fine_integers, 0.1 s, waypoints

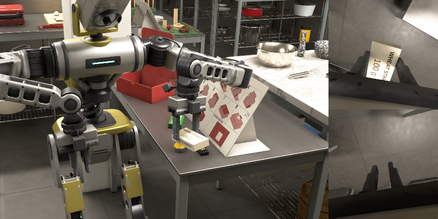R 358 -150 945, 9 7 -99, 0 100 7, 24. L 364 179 998, 10 -6 -99, -13 99 -8, 59. Base. Camera 1402 -390 1583, -83 40 -39, 42 91 2
35840,-15044,94470,86,30537,1034,2375,36406,17914,99807,-2042,30333,-1078,5944,0,0,0

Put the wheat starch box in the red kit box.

35811,-15129,94492,95,30519,1069,2375,36251,15039,98390,-131,30527,-1084,4952,-27,-14,-2
